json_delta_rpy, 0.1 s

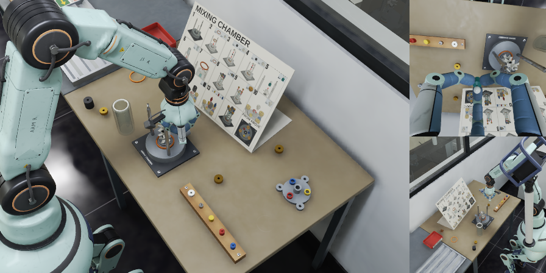R 372 -3 195, 1 0 -100, 43 90 0, 11, tips 0 -14 132, 11 6 132, -12 7 132. Base. Camera -9 -684 1235, 33 49 -81, 82 -57 -1

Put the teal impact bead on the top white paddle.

{"arm": {"position": {"x": 0.0, "y": 11.0, "z": 23.3}, "rotation": {"roll": 0.0, "pitch": 0.0, "yaw": -5.3}, "grip": 0.00}}
